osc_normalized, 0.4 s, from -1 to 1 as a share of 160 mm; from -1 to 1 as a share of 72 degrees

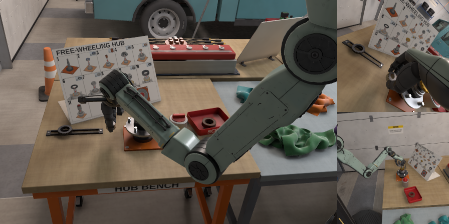R 678 51 92, 0 0 -100, 82 -57 0, 26, tips 19 32 148, 31 76 150, 8 77 149, -14 50 71. Camera -103 557 774, 58 -59 -56, -68 -73 7

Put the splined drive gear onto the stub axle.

[-0.151, -0.353, 0.413, 0.000, 0.000, 0.000, 0.81, 0.000, 0.000, 0.000, 0.000, 0.000, 0.000, 0.000, 0.000, 0.000, 0.000, 0.010, -0.018]
